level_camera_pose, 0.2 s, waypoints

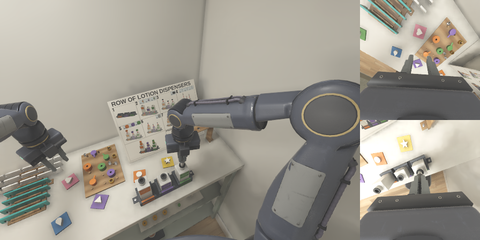R 9 539 354, 0 100 0, 99 0 17, 6. L -426 515 318, 0 100 0, 48 0 88, 35. Base. Camera 697, 0 69 72, 100 0 0
R502635339500600500599500517006 L394629330500600500548500588035 B500500500

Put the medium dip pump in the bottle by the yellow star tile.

R502638339500600500599500517000 L393629330
